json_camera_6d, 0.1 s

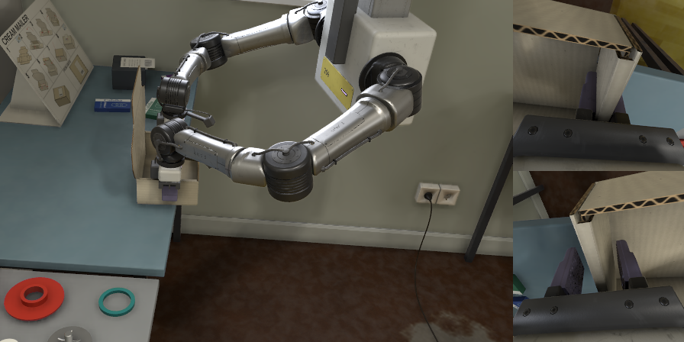R -238 -81 1714, -10 76 64, 6 64 -76, 44. L -221 59 1520, -10 82 56, 7 57 -82, 9. Base. Camera 965, 10 -82 -57
{"right": {"position": [-0.238, -0.081, 1.714], "rotation": [0.993, 0.038, 0.113, 0.062, 0.645, -0.762], "gripper": 0.044}, "left": {"position": [-0.221, 0.059, 1.520], "rotation": [0.993, 0.038, 0.114, 0.072, 0.567, -0.820], "gripper": 0.009}, "base": [0.000, 0.000, 0.000]}

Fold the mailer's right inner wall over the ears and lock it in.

{"right": {"position": [-0.241, -0.093, 1.730], "rotation": [0.995, 0.063, 0.077, 0.019, 0.643, -0.766], "gripper": 0.044}, "left": {"position": [-0.233, 0.047, 1.535], "rotation": [0.995, 0.063, 0.078, 0.029, 0.565, -0.825], "gripper": 0.008}, "base": [0.000, 0.000, 0.034]}
